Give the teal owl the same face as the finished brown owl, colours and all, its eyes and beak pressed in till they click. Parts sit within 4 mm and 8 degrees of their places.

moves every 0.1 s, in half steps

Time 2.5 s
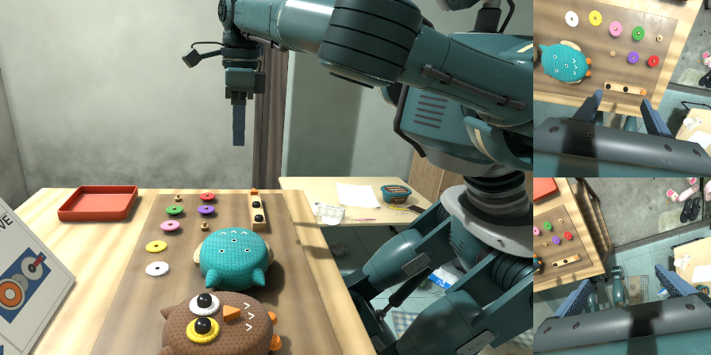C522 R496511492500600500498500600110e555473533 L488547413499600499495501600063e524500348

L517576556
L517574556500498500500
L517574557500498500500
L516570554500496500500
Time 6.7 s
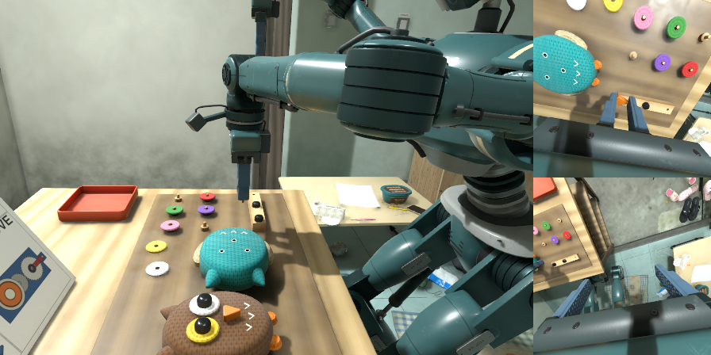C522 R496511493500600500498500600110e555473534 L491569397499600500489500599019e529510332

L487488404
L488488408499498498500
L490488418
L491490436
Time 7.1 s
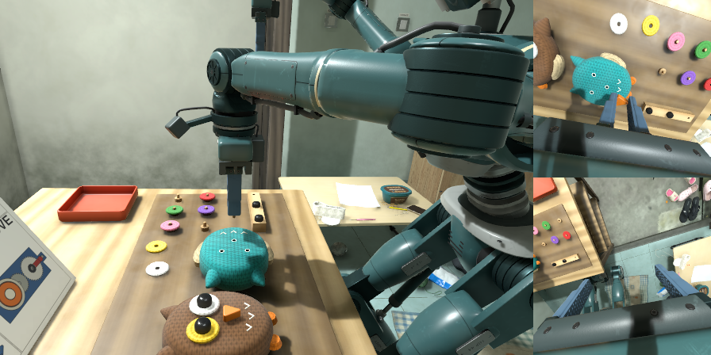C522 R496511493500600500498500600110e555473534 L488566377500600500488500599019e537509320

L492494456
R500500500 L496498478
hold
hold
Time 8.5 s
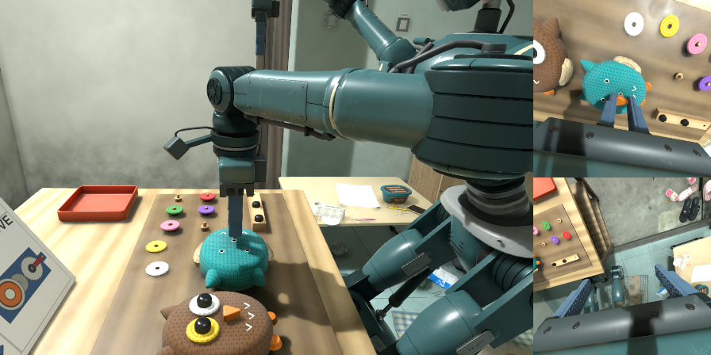C522 R496511493500600500498500600110e555473534 L489572372500600500488500599019e540512317

L500512500
L500510500
hold
hold
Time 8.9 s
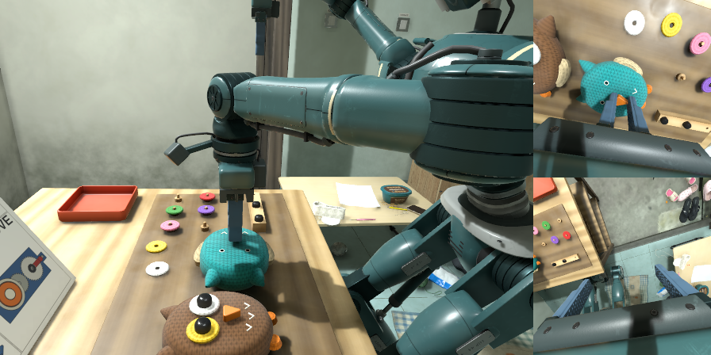C522 R496511493500600500498500600110e555473534 L489574372500600500488500599019e539513317

L500500500
hold
L500502500
L500506500
L500514500
L500518500
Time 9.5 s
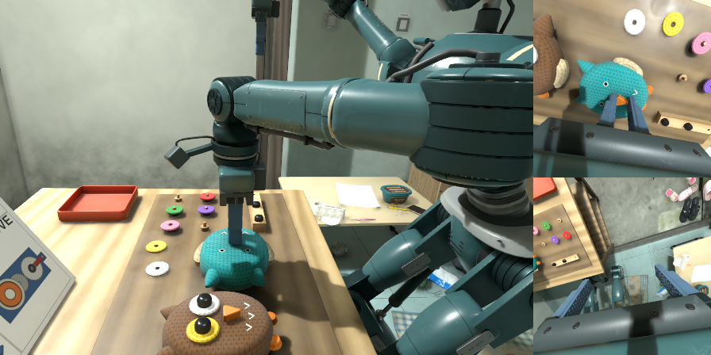C522 R496511493500600500498500600110e555473534 L489575372500600500488500599019e539514317

L500520500
L500522500
hold
L502520499
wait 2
L502512499
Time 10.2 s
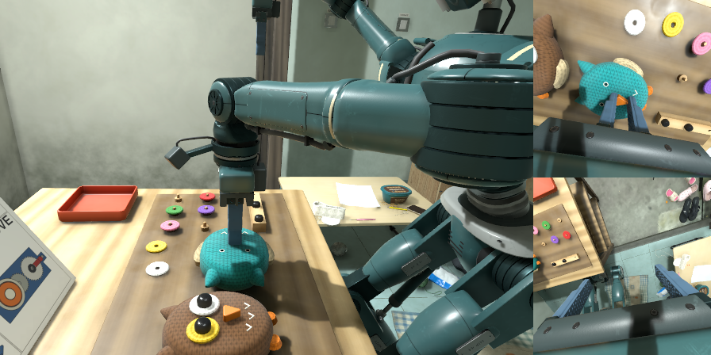C522 R496511493500600500498500600110e555473534 L489575372500600500488500599019e539514317

L502502499e499492502
L500496500
L500490500
L500488500
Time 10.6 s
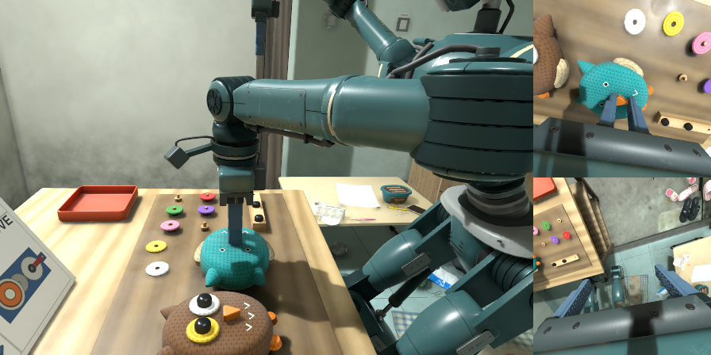C522 R496511493500600500498500600110e555473534 L489575372501600500488500599019e539513317

hold
hold
hold
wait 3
L500506500
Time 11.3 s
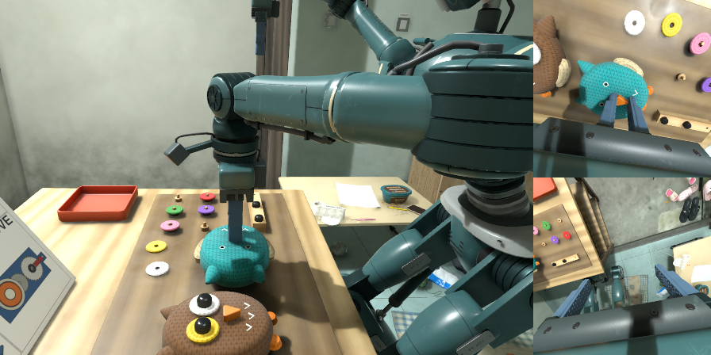C522 R496511493500600500498500600110e555473534 L489574372500600500488500599019e539512317

L500510500
L500508500
L500502500500500500510
L500500500500500500507
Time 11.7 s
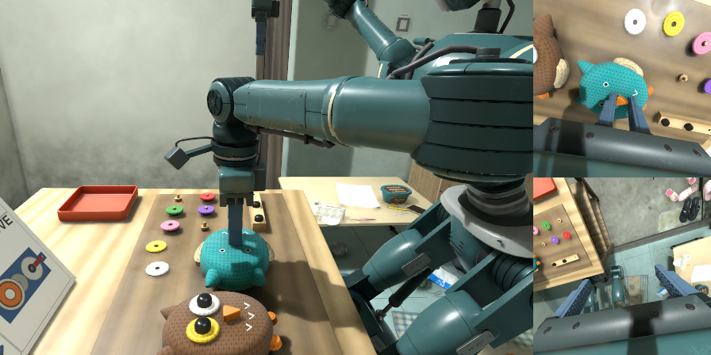C522 R496511493500600500498500600110e555473534 L489575372500600500488500599026e539513317

hold
hold
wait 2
L500482500
L494466502500502500521
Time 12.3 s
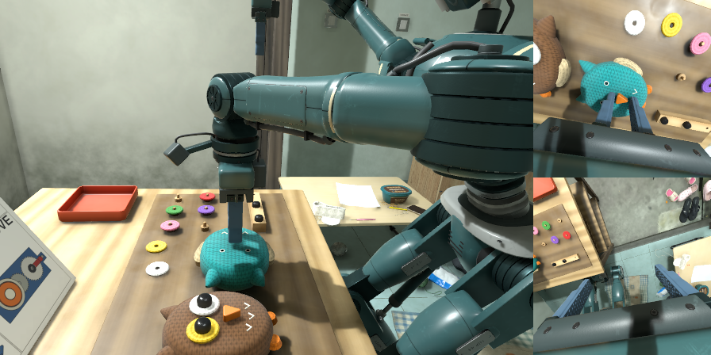C522 R496511493500600500498500600110e555473534 L489572372500600500488500599026e539513317

L463470510
L429488521500500500500
L408506529
L401518531
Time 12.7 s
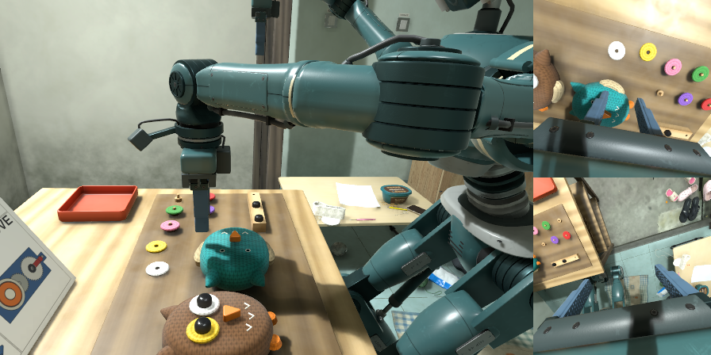C522 R496511493500600500498500600110e555473534 L473571377501600500489500599047e532512326

L402526528
L410528526
L431528521
L456526512
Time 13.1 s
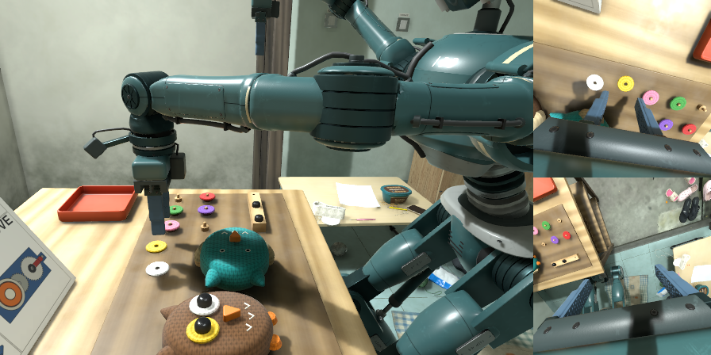C522 R496511493500600500498500600110e555473534 L457575381501600500489500599047e523516345

L478516504
hold
hold
hold
hold
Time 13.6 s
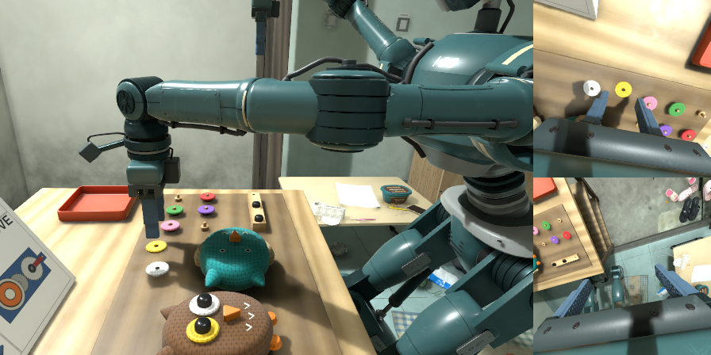C522 R496511493500600500498500600110e555473534 L455577382500600500489500599047e521518348

hold
hold
L498516501
L497532503
L499542502
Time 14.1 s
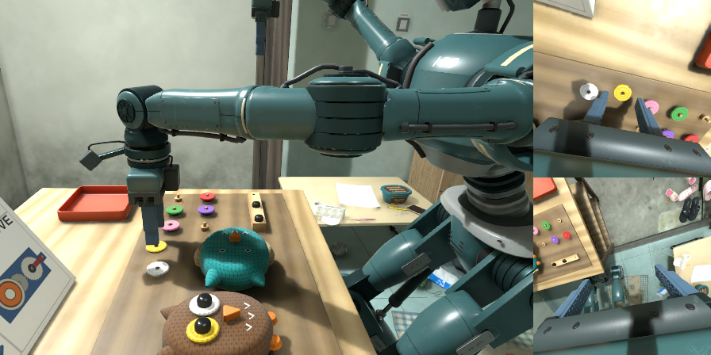C522 R496511493500600500498500600110e555473534 L454582382500600500489500599047e521519349

L499542502
L498530501
L500516500
L500506500
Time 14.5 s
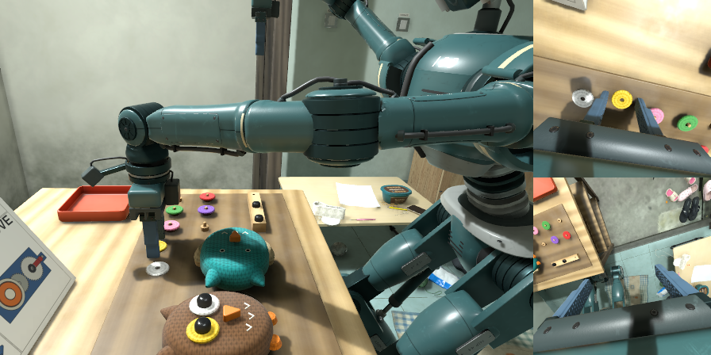C522 R496511493500600500498500600110e555473534 L454587382500600500489500599047e521523350

hold
hold
L500500500500500500460
L500500500500500500460
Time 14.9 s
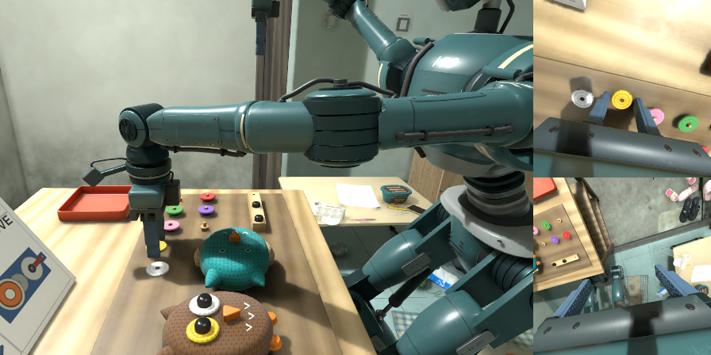C522 R496511493500600500498500600110e555473534 L454588382500600500489500599037e521523350

L500500500500500500460
L500500500500500500490
L500500500500500500490
L500500500500500500490
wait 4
L500482500500502500500
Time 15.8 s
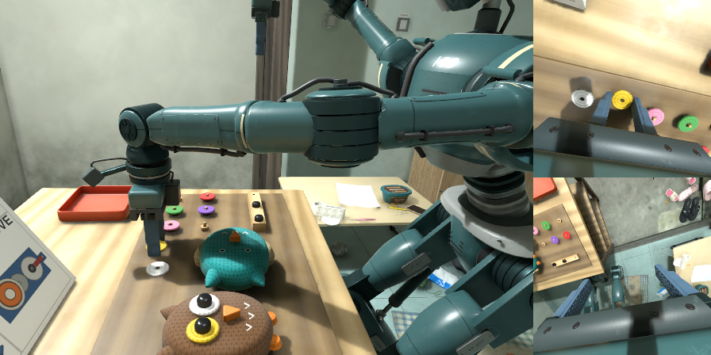C522 R496511493500600500498500600110e555473534 L454587382500600500489500599035e521523350

L503462497500504500500
L518442491500508500500
L538434481500512500500
L563444471500512500500e532462419
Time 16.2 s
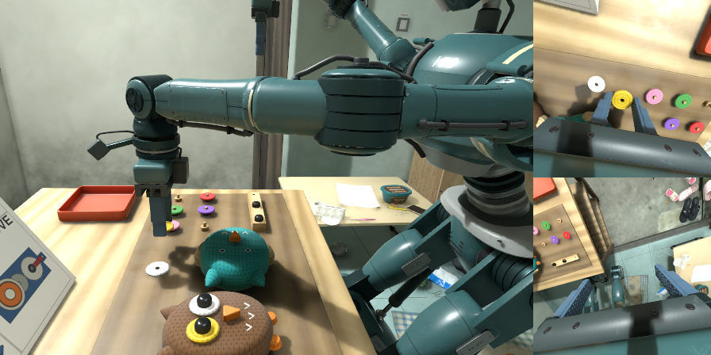C522 R496511493500600500498500600110e555473534 L460575380499600500496500600035e523517343

L581458462499512498500e544464409
L592468457501514498500
L594472458501514498500
L591474459499512498500
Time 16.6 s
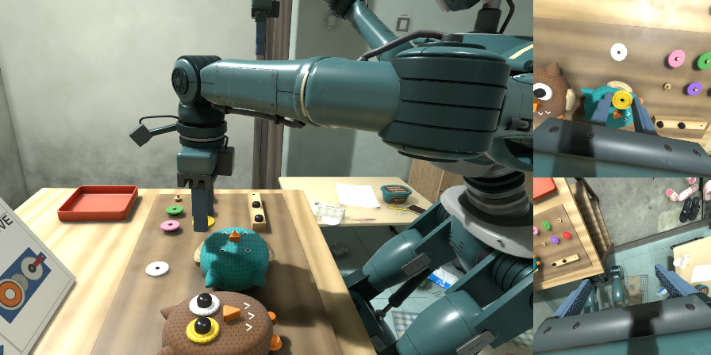C522 R496511493500600500498500600110e555473534 L480568371499600500506500600035e535511323

L583476461499512498500
L566482470499514498500
L546488479499512498500
L522494490499508498500
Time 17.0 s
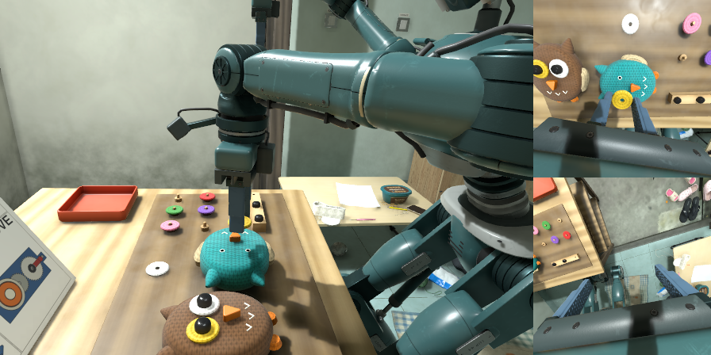C522 R496511493500600500498500600110e555473534 L492564365499600500514500599035e545510312

hold
hold
hold
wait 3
L508518498
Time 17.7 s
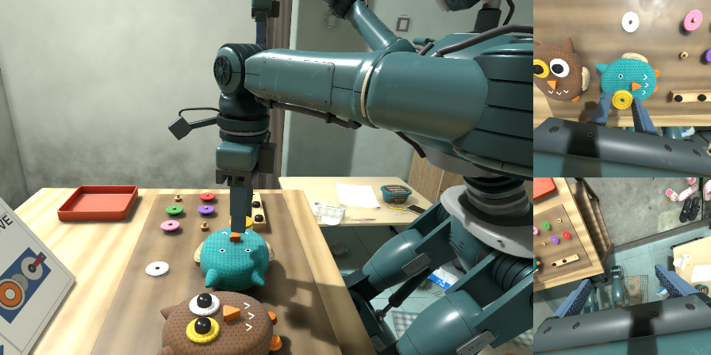C522 R496511493500600500498500600110e555473534 L493564365500600500515500599035e545510312

L514538498
L514548496
L510546497
L504530499
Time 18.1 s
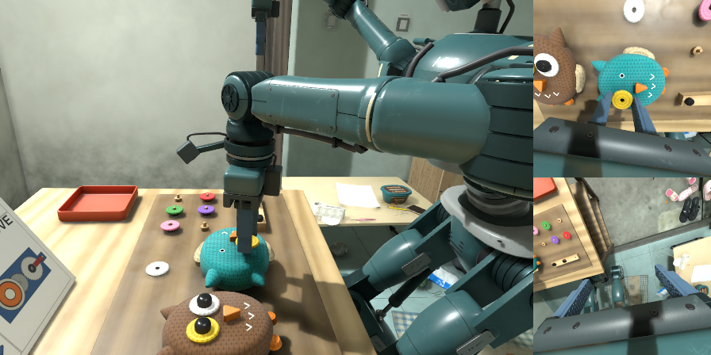C522 R496511493500600500498500600110e555473534 L495573365500600500515500599035e546514310

L502516499
L500506500
L500502500500500500510
L500502500500500500508
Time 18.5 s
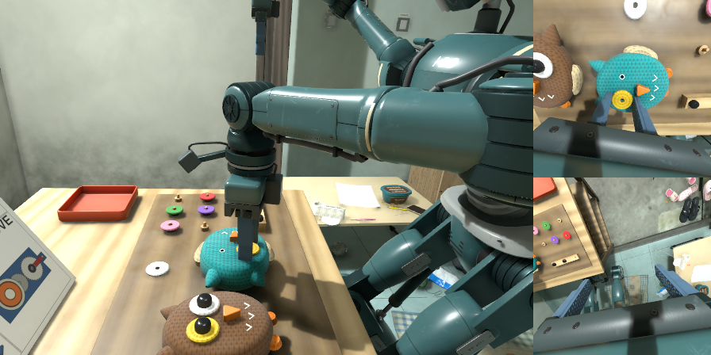C522 R496511493500600500498500600110e555473534 L495576364500600500515500599039e546514310

hold
hold
hold
hold
L500484500
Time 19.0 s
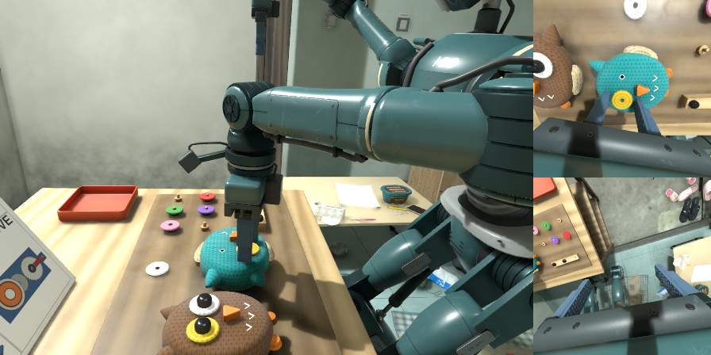C522 R496511493500600500498500600110e555473534 L495576365500600500515500599043e546514310

L500470506500500500487
L501466529e489480511
L502472555e474480526
L502488578e456488545
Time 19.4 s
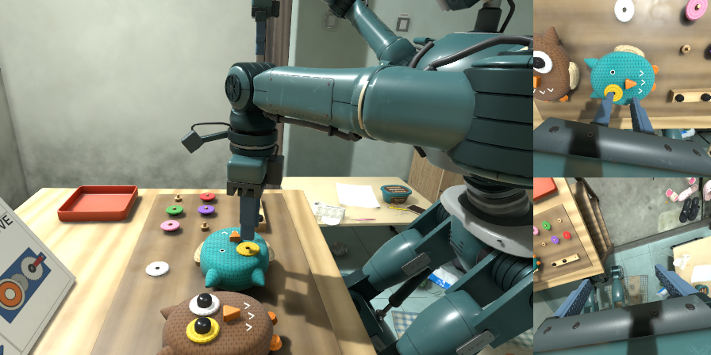C522 R496511493500600500498500600110e555473534 L496569371500600500515500599030e543511313

L504502592e452494552
L506510598
L506512598
L504510598502500499500
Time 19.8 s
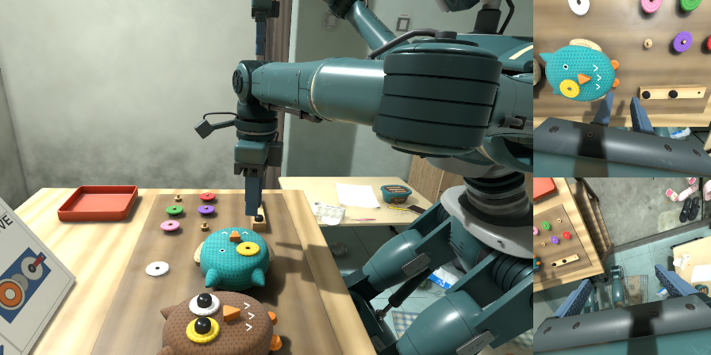C522 R496511493500600500498500600110e555473534 L496571391500600499515501599030e532511326

L504510598
L504510592
L503510582
L504508563
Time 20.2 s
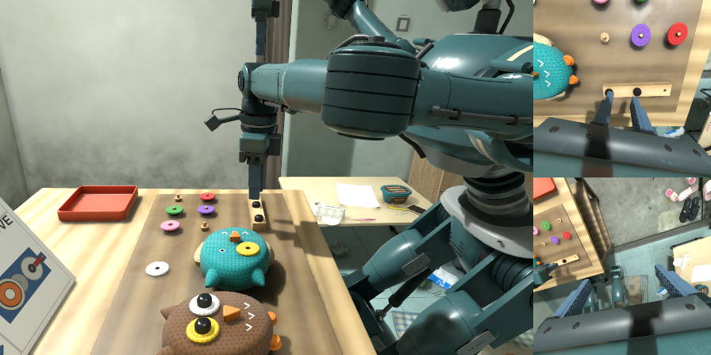C522 R496511493500600500498500600110e555473533 L497573411500600500515500599030e524512342

L503506543
L502502522
L500500506
hold
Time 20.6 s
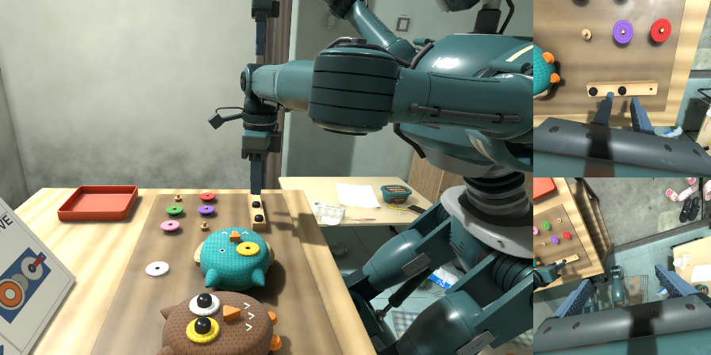C522 R496511493500600500498500600110e555473534 L497574417500600500515500599030e522512347

hold
hold
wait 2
L500514500
L500528500
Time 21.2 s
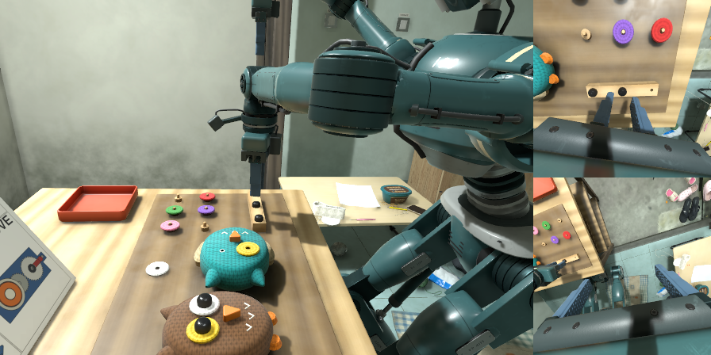C522 R496511493500600500498500600110e555473534 L497575417500600500515500599030e522513347

L500538500e499510502
Re504492499 L501536502
L501526502
L500516500
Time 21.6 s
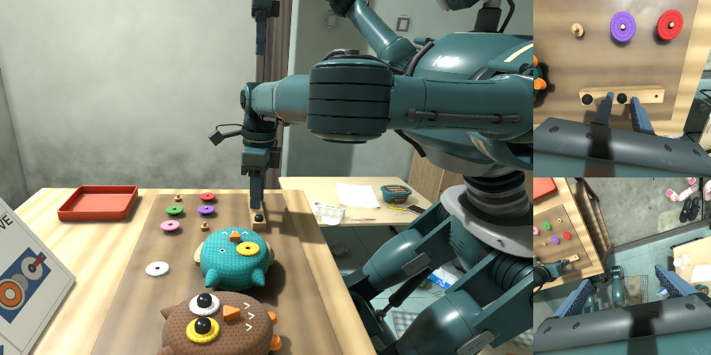C522 R496511493500600500498500600110e556472533 L497582417500600500515500599030e522515348

hold
L500502500
L500500500500500500470
hold
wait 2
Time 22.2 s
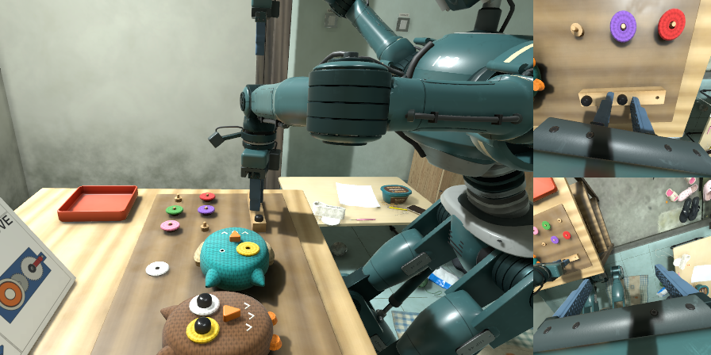C522 R496511493500600500498500600110e556472533 L497583417500600500515500599030e522516348

hold
hold
hold
hold
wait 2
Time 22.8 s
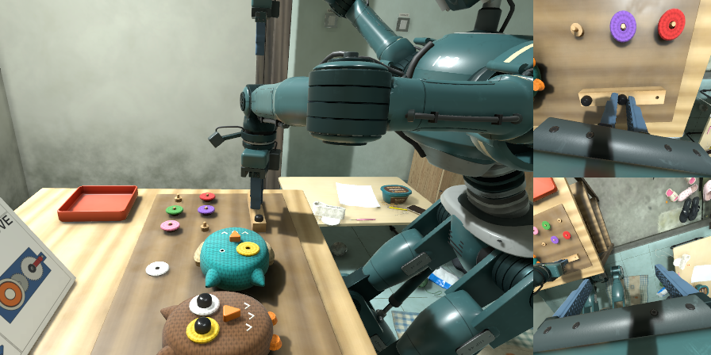C522 R496511493500600500498500600110e556472533 L497583417500600500515500599016e522516348

L500484500
L501466496
L498452476
L495450452
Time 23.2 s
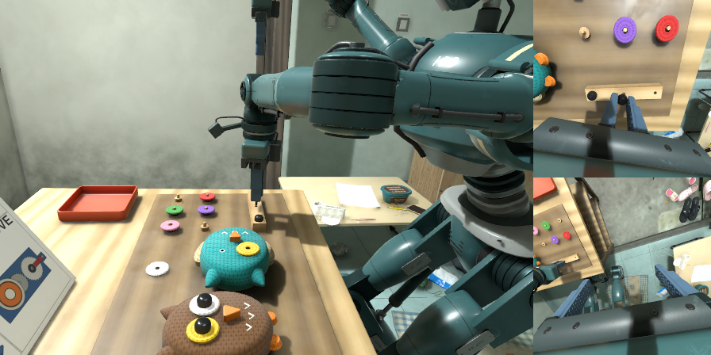C522 R496511493500600500498500600110e556472533 L497577415500600500515500599016e523513345

L495458427
L495472410
L492480401
L493484398
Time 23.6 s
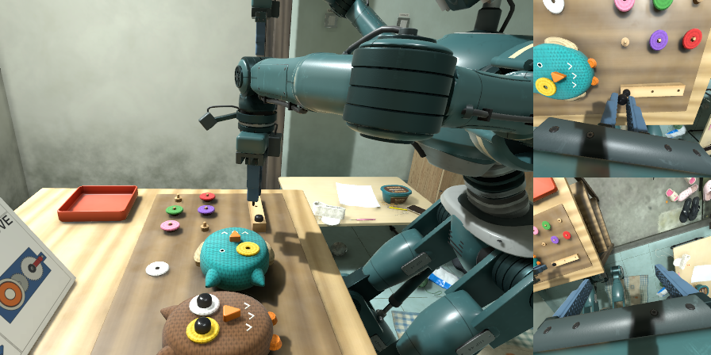C522 R496511493500600500498500600110e556472533 L496569397500600500515500599016e530510330

L493484398
L492482401
L493486405
L493490411
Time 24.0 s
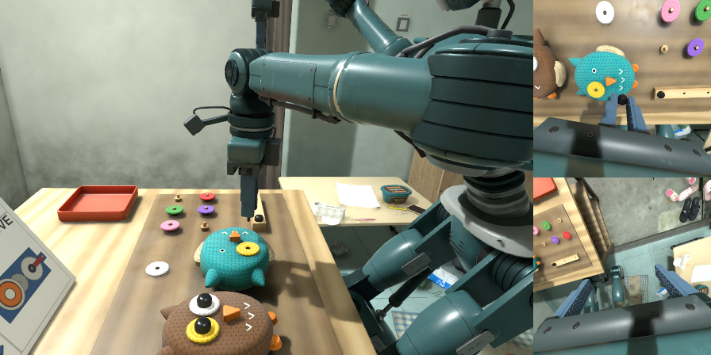C522 R496511493500600500498500600110e556472533 L495566375500600501515499599016e541510316

L494498433e533498468
L497506457
L499508480
hold
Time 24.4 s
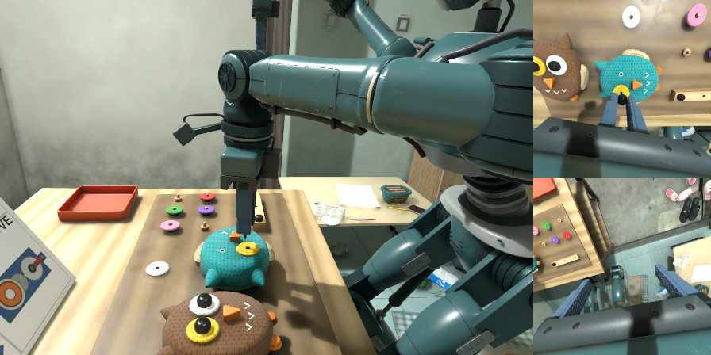C522 R496511493500600500498500600110e556472533 L494566365500600500515500599016e546511311

hold
hold
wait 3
L504510501
L510522499
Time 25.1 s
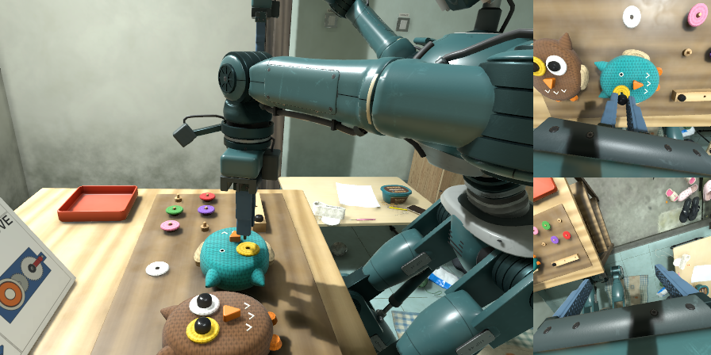C522 R496511493500600500498500600110e556472533 L494567365500600500515500599016e546511311

L508522498
L502514499
L500512500
L500512500
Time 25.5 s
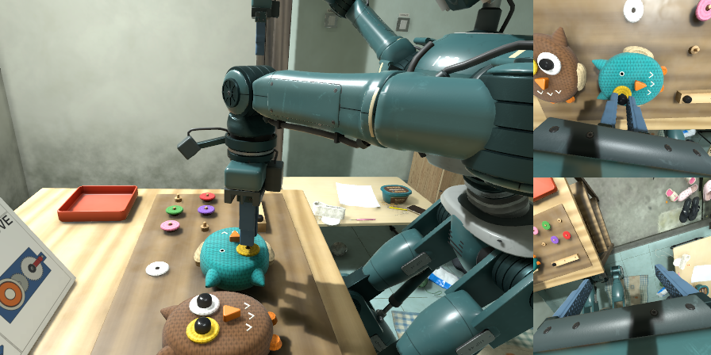C522 R496511493500600500498500600110e556472533 L495571365500600500515500599016e547512310

L500510500
L500510500
hold
hold
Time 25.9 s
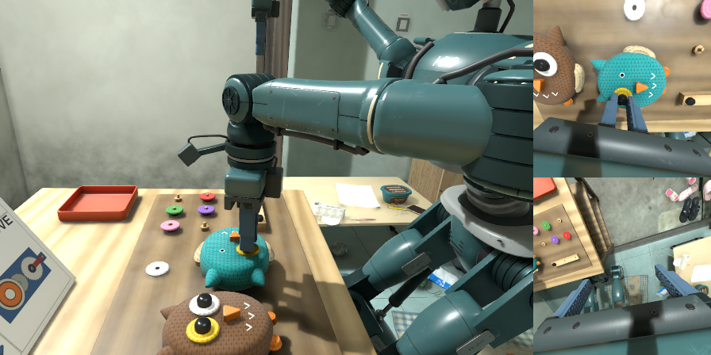C522 R496511493500600500498500600110e556472533 L495573364500600500515500599016e546513310

hold
L500506500
L500514500
L500520500
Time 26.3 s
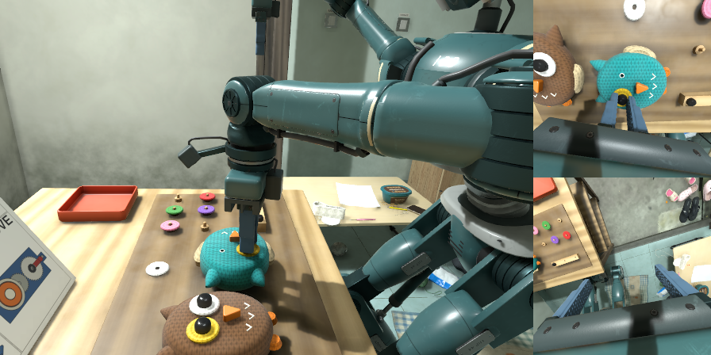C522 R496511493500600500498500600110e556472533 L495574365500600500515500599016e546514310

L500524500
L500526500
hold
hold
L502512499
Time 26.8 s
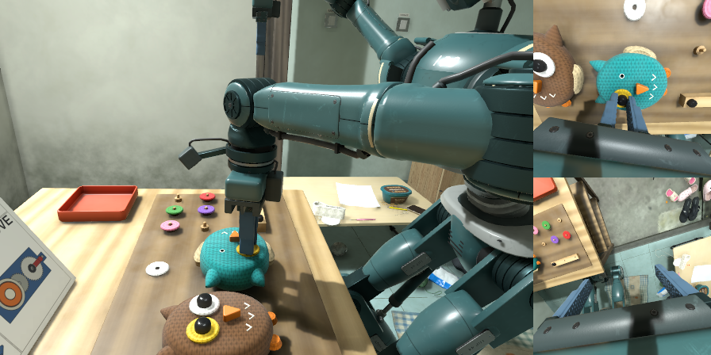C522 R496511493500600500498500600110e556472533 L495574365499600500515500599017e546514310

L502502499
L500496500
L500490500
L500490500
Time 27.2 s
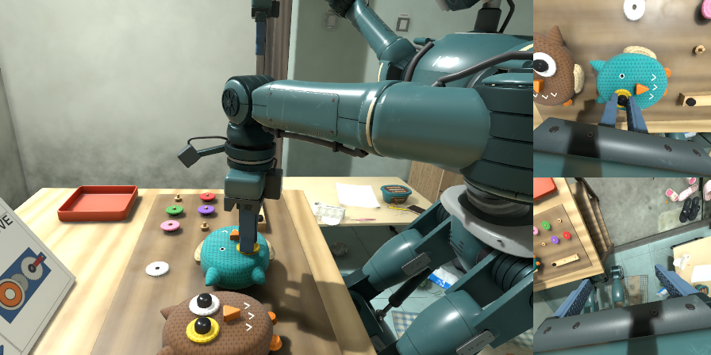C522 R496511493500600500498500600110e556472533 L495574365500600500515500599017e546514310

hold
L500498500
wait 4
L500504500
L500508500
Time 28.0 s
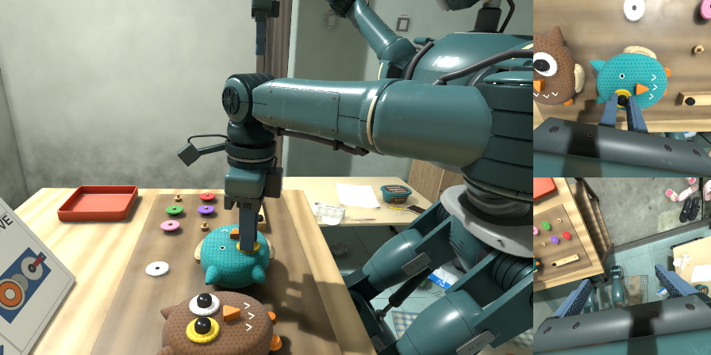C522 R496511493500600500498500600110e556472533 L495573365500600500515500599017e546514310

L500508500
L500504500500500500510
L500502500500500500508
hold
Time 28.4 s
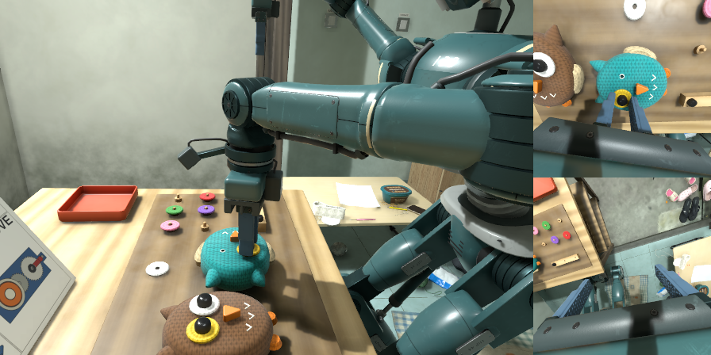C522 R496511493500600500498500600110e556472533 L495574365500600500515500599025e546514310

hold
hold
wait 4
L502502499
hold
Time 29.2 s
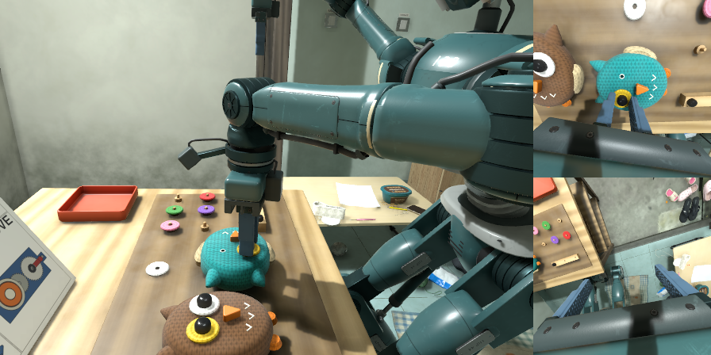C522 R496511493500600500498500600110e556472533 L495574364500600500515500599025e546514310

hold
hold
L500482500500498500500
L494464502500496500522
L461468502500490500500e480480520
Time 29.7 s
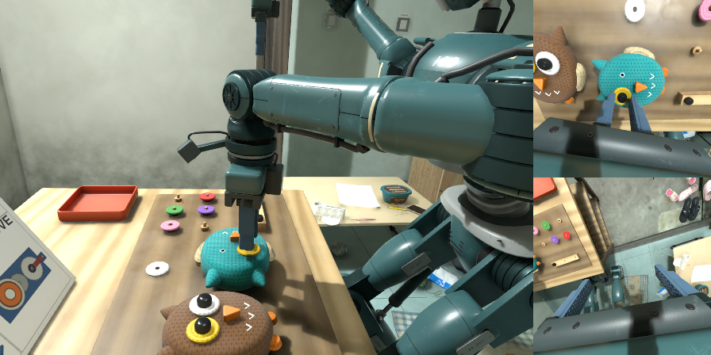C522 R496511493500600500498500600110e556472533 L495571364500600500514500599029e546513310

L424484504500486500500
L400502506500484500500
L394516508500484500500
L396526507500484500500
